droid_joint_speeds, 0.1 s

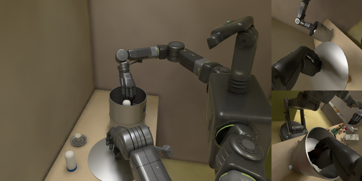R joints 101 52 -97 79 130 -91 -99, 473 -274 207, 1 1 -100, -57 82 1, 33, tips 17 24 124, 21 71 125, 3 73 125, -12 65 121, -27 68 109. L joints 105 79 -82 132 104 -55 -30, 393 203 307, 34 -1 -94, -20 98 -8, 18, tips 13 -32 124, 21 -64 125, 5 -66 126, -12 -60 122, -28 -63 110. Torso joints 210. Base. Camera 255 658 854, 17 -83 -54, -97 -22 4

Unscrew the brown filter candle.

[0.12, -0.52, -0.26, -0.32, -0.28, -0.80, -1.51, 0.81, -0.017, 0.004, 0.001, 0.000, 0.000, 0.000, 0.000, 0.000, 0.000, 0.000, 0.000, 0.000, 0.000, 0.000, 0.000, 0.00, 0.01, 0.00, 0.01, 0.00, 0.00, 0.00, 0.96, 0.000, 0.000, 0.000, 0.000, 0.000, 0.000, 0.000, 0.000, 0.000, 0.000, 0.000, 0.000, 0.000, 0.000, 0.000, 0.002, 0.000, 0.000, 0.00]
